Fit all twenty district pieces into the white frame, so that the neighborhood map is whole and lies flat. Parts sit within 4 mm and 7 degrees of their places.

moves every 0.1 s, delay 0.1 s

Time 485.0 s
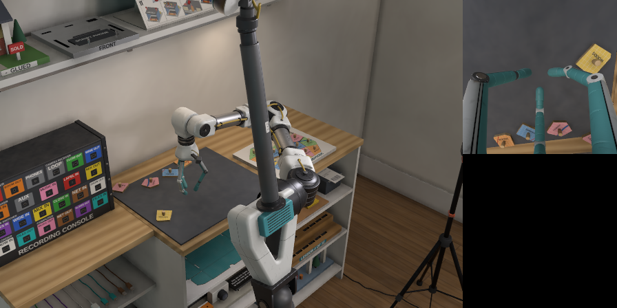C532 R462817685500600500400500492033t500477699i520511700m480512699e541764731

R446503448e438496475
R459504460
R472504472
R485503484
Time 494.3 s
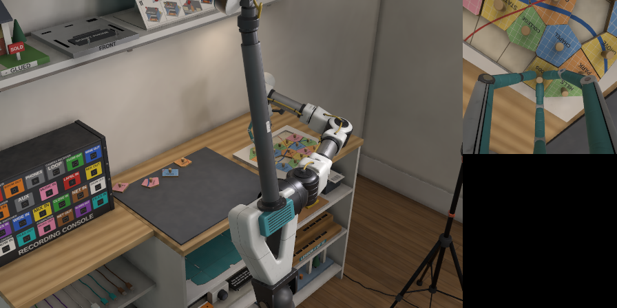C532 R536827785500600500440500420014t500485699i511506699m488507699e603778725

R486475490t500494500
R474474483m497502500
R458478474
R444484467
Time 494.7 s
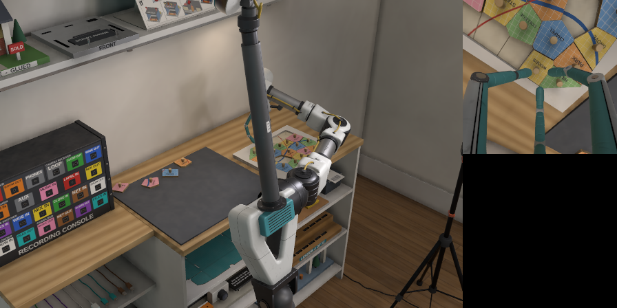C532 R532821782500600500440500420033t500477699i520511699m480511699e600776726

R435488461e464494513
R430491458
R428492456
R427494456e452491511
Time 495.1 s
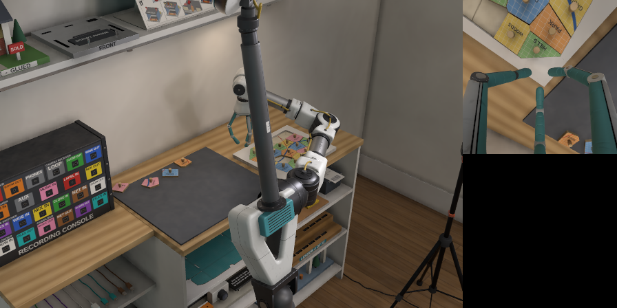C532 R513817772500600500440500420033t500477699i520511699m480511699e590775730

R426496455e452486508
R427498456e449485506
R427498455e446487504
R427499456e444483501
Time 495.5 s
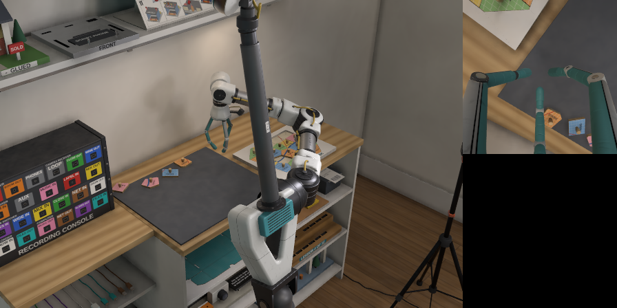C532 R490816758500600500440500420033t500477699i520511699m480511699e574771733

R427500456e440483498
R427499456
R427500455
R427501456
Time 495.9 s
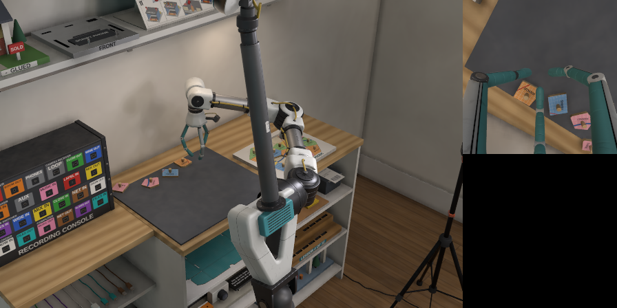C532 R466816744500600500440500420033t500477699i520511699m480511699e554765733

R427502456e432497485
R428502456e432496480
R432503459e436497477
R440503463e442498476
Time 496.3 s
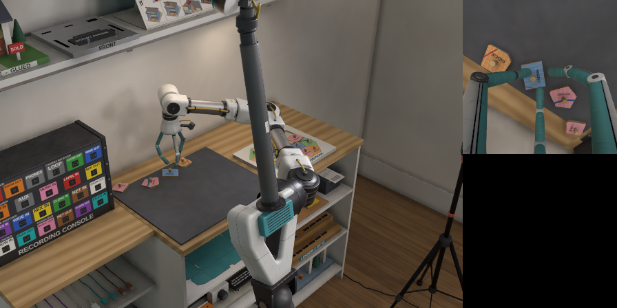C532 R443817731501600500440500420033t500477699i520511699m480511699e532763729

R454504471
R468505479
R482503488
hold
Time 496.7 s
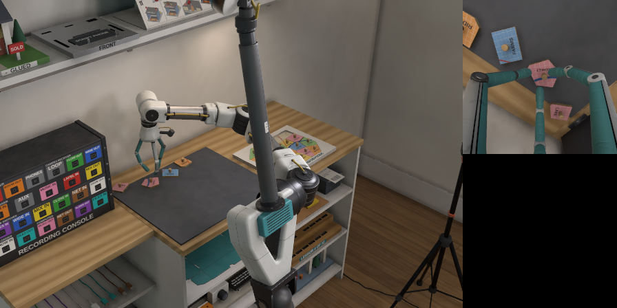C532 R426818721501600500440500420033t500477699i520511699m480511699e516763722

hold
hold
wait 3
R501499499
hold
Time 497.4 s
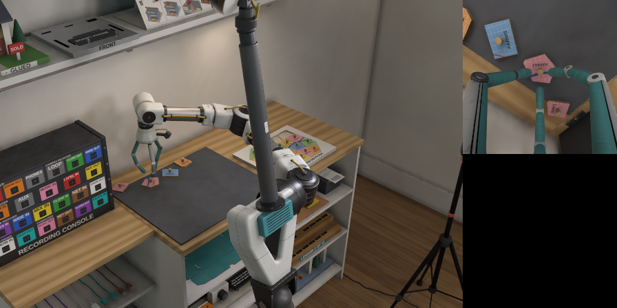C532 R424819720500600500440500420033t500477699i520511699m480511699e515763721

hold
R501511498t500505500i496498500m504498500
R501522498t500510500i491495500m508495500
R501527498t500511500i490495500m509495500
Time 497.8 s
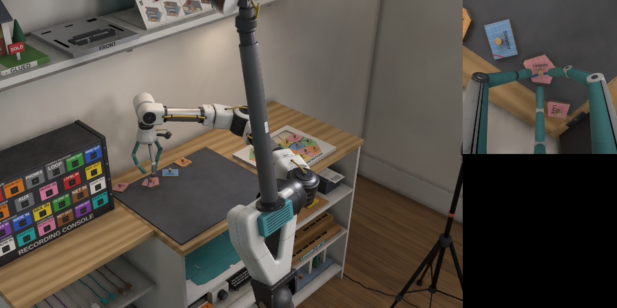C532 R424820720500600500440500420028t500480699i518510699m482510699e515763721

R501523499t500501500i499499500m501500500
R501514498t500505498i494496498m506496498
Rt500502500i498499500m501499500
Rt500503501i497499501m502498501
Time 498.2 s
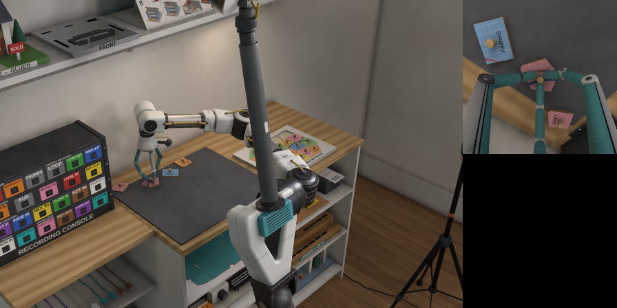C532 R424828720500600500440500420011t500488698i510506698m489506698e516768722

Rt500499500i499500500m500500501
Rt500503498i494496497m506497497
Rt500506497i491494496m510495496
Ri492496497m508496497
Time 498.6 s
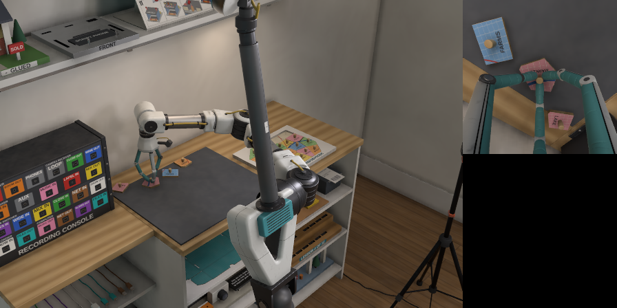C532 R424828720500600500440500420009t500489698i509505699m490506698e516768722

Rt500506498i491496497m508495497
R500498499
R502494499
R505488501500501500500
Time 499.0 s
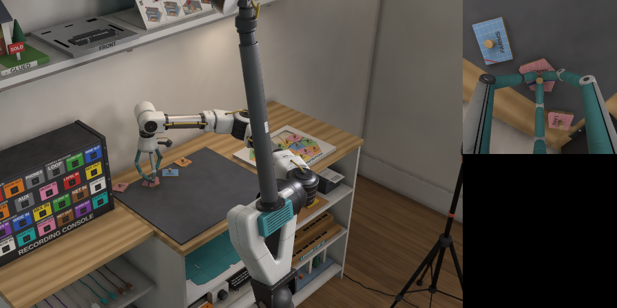C532 R424828720500600500440500420008t500489698i509505698m490505698e516768722

R516480504500503500500
R528475508499505500500e524488510
R545475513499508500500e539488516
R560479518499510499500
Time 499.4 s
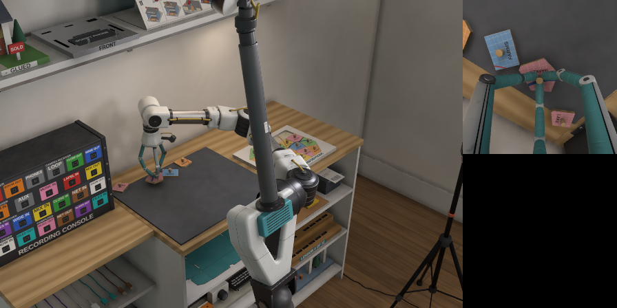C532 R430822722500600500438500422008t500489698i509505698m490505698e520766724

R571484522499512499500
R576489523498513498500
R578492524498513498500e571502515
R579495524498513498500
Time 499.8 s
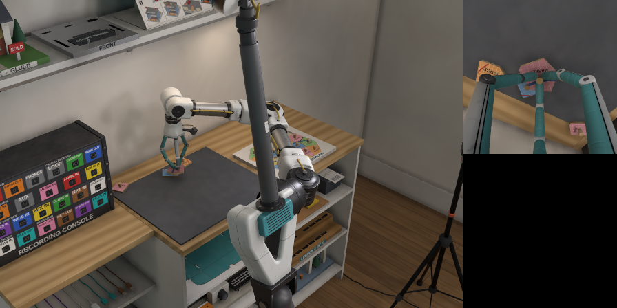C532 R452818729500600498428499431008t500489698i509505698m490505698e539764731

R579496524498513498500
R579497523498514498500
R579498524499514498500
R579498524499514497500
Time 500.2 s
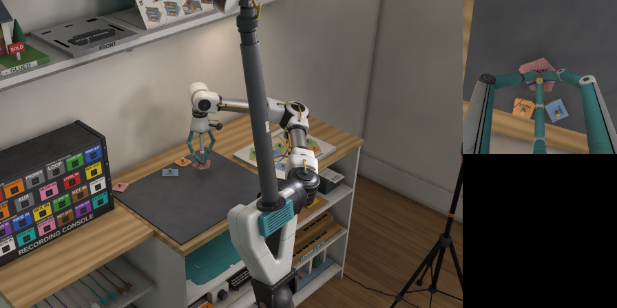C532 R477817737501600496419499442008t500489698i509505698m490505698e562766733

R579499524499513497500e568507490
R579500524499513497500
R579500524499513498500
R579500524499514498500
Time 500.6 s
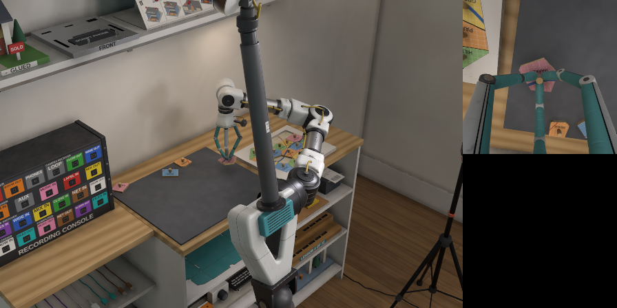C532 R503817745503600495411500455008t500489698i509505698m490505698e585768731

R579500524499514498500
R579501524499514497500
R579501524499513497500
R578502523499513497500
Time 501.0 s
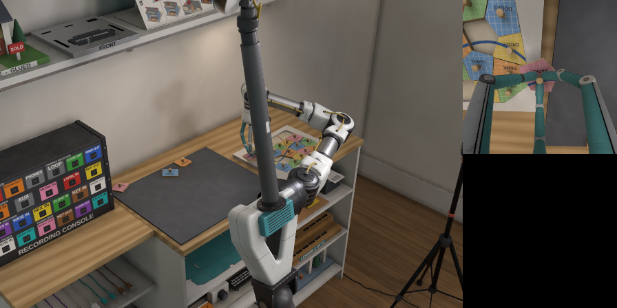C532 R528818754503600493405501469008t500489698i509505698m490505698e604772725

R573503522499512497500
R565503519499511498500
R550504515500509498500
R536504510500506498500
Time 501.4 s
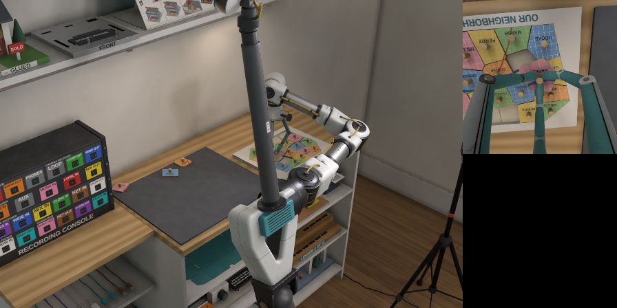C532 R551819761504599491402503482008t500489698i509505698m490505698e617776717

hold
R509500501
hold
hold
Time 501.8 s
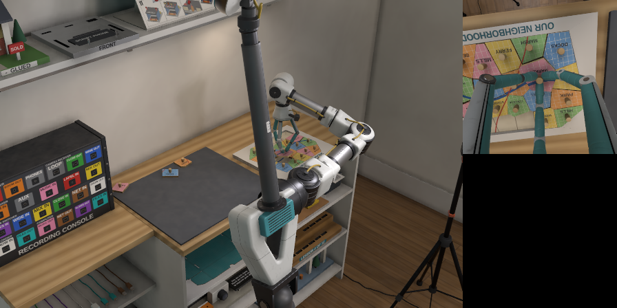C532 R558820763506599491401504486008t500489698i509505698m490505698e621777714

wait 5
R499498499
hold
hold
hold
hold
